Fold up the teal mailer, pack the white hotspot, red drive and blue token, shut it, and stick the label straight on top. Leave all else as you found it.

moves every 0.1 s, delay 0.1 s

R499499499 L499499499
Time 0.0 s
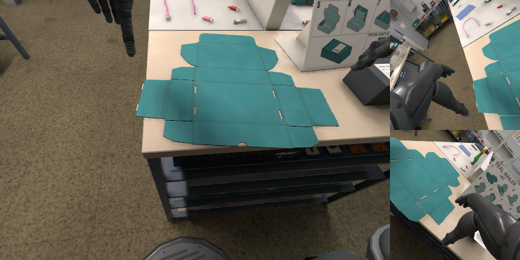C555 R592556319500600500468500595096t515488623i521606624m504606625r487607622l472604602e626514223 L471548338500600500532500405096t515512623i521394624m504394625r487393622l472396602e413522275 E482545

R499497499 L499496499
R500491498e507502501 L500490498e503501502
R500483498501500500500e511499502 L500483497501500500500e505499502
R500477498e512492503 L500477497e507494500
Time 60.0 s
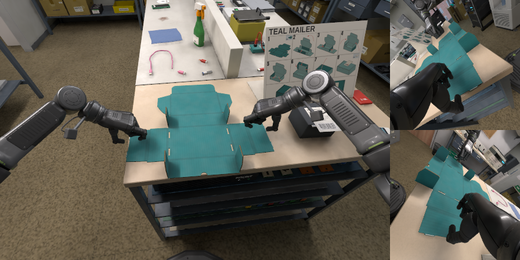C550 R559627360491600500400491503028t516517607i516577607m506543575r490540566l478539560e606588289 L446631349511599502401511490029t517483607i516422607m506456574r490460566l478461560e387588278 E500548

R513512498500489502500
R505504498500495501500
hold
hold
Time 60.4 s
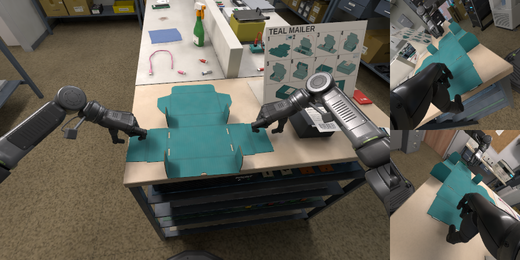C550 R562631359489599499401489493028t516517607i516577607m506543575r490540566l478539560e604588290 L446631349511599501401511490029t517483607i516422607m506456574r490460566l478461560e387588278 E500548

hold
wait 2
R501498499
hold
hold
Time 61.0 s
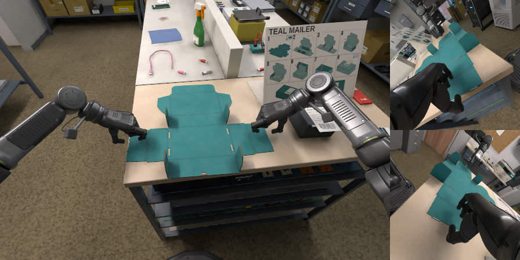C550 R563631359489599499401489493028t516517607i516577607m506543575r490540566l478539560e605588290 L446631349511599501401511489029t517483607i516422607m506456574r490460566l478461560e387588278 E500548

hold
R499510498 L502510499
R497519498 L503518500
R495517498 L505516500
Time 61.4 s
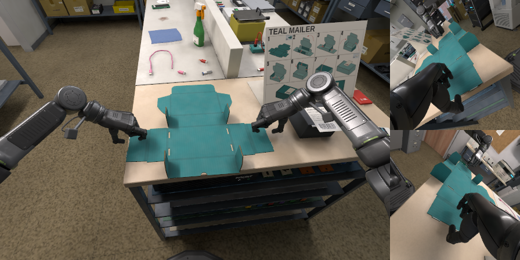C550 R562633359489599499401489493028t516517607i516577607m506543575r490540566l478539560e604590290 L447633349511599501401511489029t517483607i516422607m506456574r490460566l478461560e388590278 E500548

R494506499 L506506500
R494500499 L506501499500500501500
R494498498 L505500499
R496496498 L504497499500500500500t499500500
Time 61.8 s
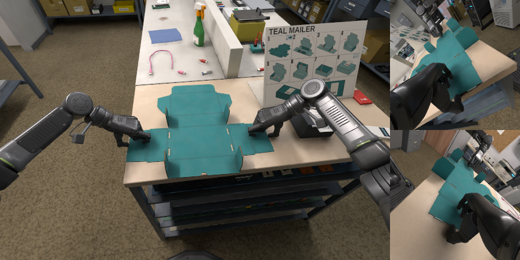C550 R560636359490599499401489493029t516516607i516577607m506543575r490540566l478539560e603591290 L449636349510599501401510489029t516483607i516422607m506456574r490460566l478461560e389590279 E500548

R497495499500500501500 L503495499500500498500
R497493500 L503493499
R498492499500500502500 L501493499500500498500
R502495499500500503500t499503498 L497495498501500497500
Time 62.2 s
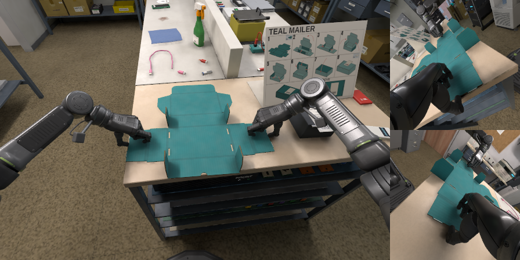C550 R560635359489599499401489493031t517515608i516577607m506543575r490540566l478539560e603590290 L449635349511599501401511489031t516485608i516422607m506456574r490460566l478461560e389590279 E500548

R507499499500500505500 L493498498501500496500
R507503500500500505500 L494502498501500495500t500498499
R503504500500500505500 L498504499500500495500t500499500
R498504499t500499500 L502504499500500496500t501500500
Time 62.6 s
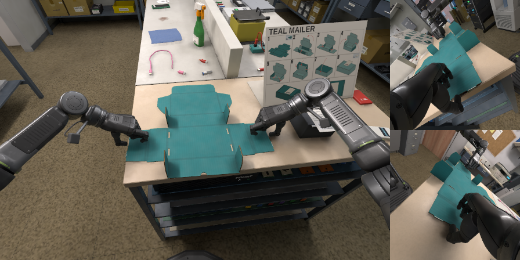C550 R562635359483598499402483493027t516518606i516577607m506543575r490540566l478539560e603591290 L447635349517598502402517489029t516483607i516422607m506456574r490460566l478461560e388591277 E500548

R496501498500500502500 L504501500t500501500
R495499498 L505500500500500499500
R496498498500500502500t500499500e501498501 L505499499500501498500
R497495499500500504500t500499500 L503496499500501497500
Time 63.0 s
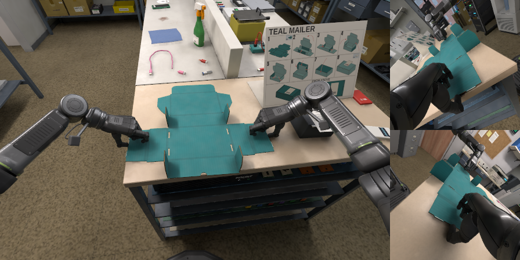C550 R560635359480598499402480493029t516517607i516577607m506543575r490540566l478539560e603592289 L449635349520598502403520489030t516484607i516422607m506456574r490460566l478461560e389592277 E500548

R499491500499500505500 L502493499501500495500
R499488500499500506500 L501489499501500494500
R499487499500500507500 L501488498501500493500
R499488498500500507500t500501500 L501487499501500493500t500498499e497498498
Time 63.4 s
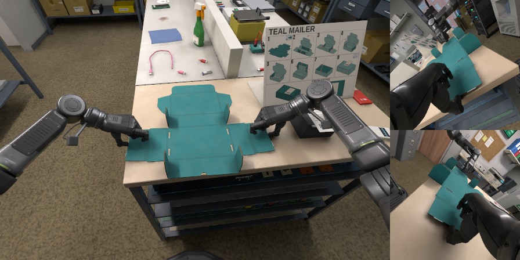C550 R560632359473596498404473493030t516515607i516577607m506543575r490540566l478539560e603591289 L449633349526596503404527490031t516485607i516422607m506456574r490460566l478461560e388593276 E500548

R500488499500500507500 L501488499501500493500
R499488499500500507500t500502499 L501488500500500493500
R498488499500500507500t500502499 L501489499500500493500
R498489499499500507500 L502488499501500493500t500499500
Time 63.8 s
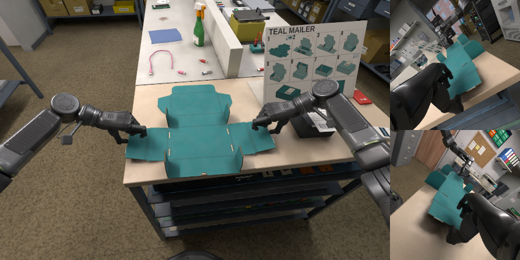C550 R559628359464593498407464493029t516516607i516577607m506543575r490540566l478539560e603591289 L449628349536593504407536490029t516483607i516422607m506456574r490460566l478461560e387592275 E500548

R498489499499500507500 L502488499501500493500
R497489499500500506500 L503489499501500493500
R497488499500500506500 L503489499500500494500
R496489499500500505500 L504489499500500495500
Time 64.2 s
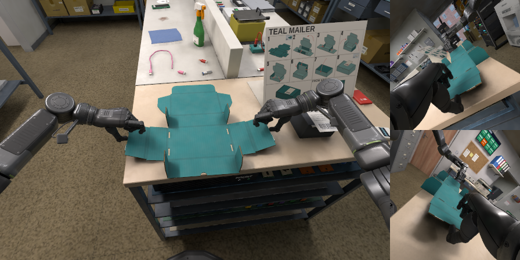C550 R558624359456590497411456494028t516517607i516577607m506543575r490540566l478539560e603591289 L450624349544589505411545490029t516483607i516422607m506456574r490460566l478461560e387593274 E500548

R496489499499500504500 L505489499500500496500
R495489498500500503500 L506489499501500497500
R494489498500500503500 L506489499501500498500
R494489498 L507488499500500498500
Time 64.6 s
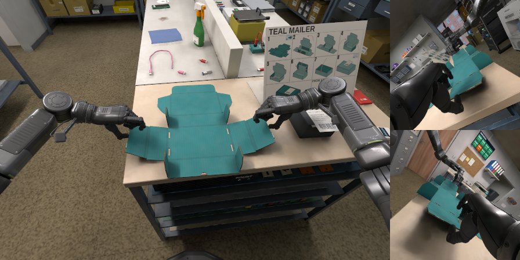C550 R557619359451587497413451494028t516517607i516577607m506543575r490540566l478539560e603592289 L452620349549587506413549491029t516483607i516422607m506456574r490460566l478461560e387593274 E500548

R493489498 L507488499t500500499
R495492499
hold
L501499499
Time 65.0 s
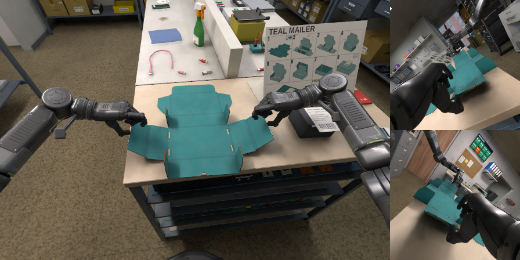C550 R555616358450587497414450494028t516517607i516577607m506543575r490540566l478539560e603591289 L454616349550586505414550490029t516483607i516422607m506456574r490460566l478461560e387593275 E500548

R499499499
hold
R497496498t499500500 L504496500500500501500
R493491498500500498500 L508491500500500502500
R489487497500500497500 L512487500500500503500
R486485497500500496500 L514486500500500503500t500501500
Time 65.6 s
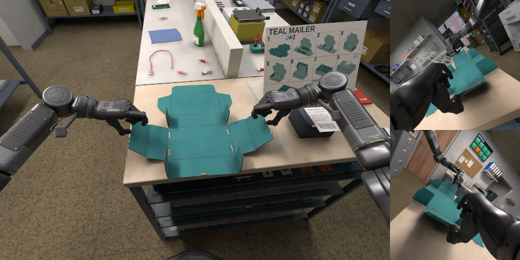C550 R553614358451587497413451494029t516517607i516577607m506543575r490540566l478539560e603591290 L456614350548587505413549490029t516483607i516422607m506456574r490460566l478461560e388592276 E500548

R484486497500500496500t501500500 L517485500500501504500
R482486498501500495500 L518486500500501505500
R481487498501500494500 L520487500500500506500
R479488497501500493500e499492506 L521488500499499507500e505489514
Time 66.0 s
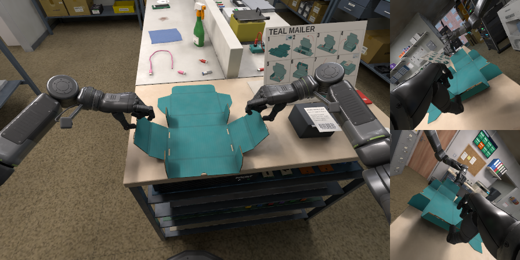C550 R547608358457590497410457494029t516516607i516577607m506543575r490540566l478539560e603589291 L462609350543590505410543491030t516484607i516422607m506456574r490460566l478461560e389589281 E500548

R478489497500500493500 L522490500499500508500t499500500e507489516
R478491497500500493500 L523491501499500508500e509490517
R477493497501500493500 L523493501500500508500
R477495497501500492500 L523495501500500508500
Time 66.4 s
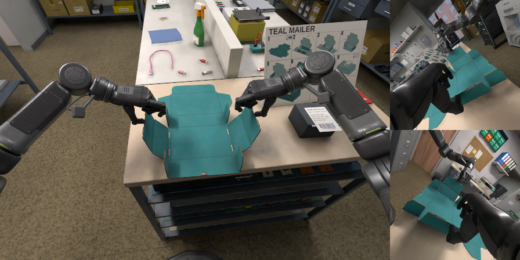C550 R539604357467594498406467494029t516516607i516577607m506543575r490540566l478539560e602586294 L470605351533594503406533490030t516484607i516422607m506456574r490460566l478461560e393585287 E500548

R477496497501500492500 L523496501500500508500
R477497497500500492500 L523497501499500508500t501499499
R489499498500500494500 L511499500499500506500
R510502500 L490503498
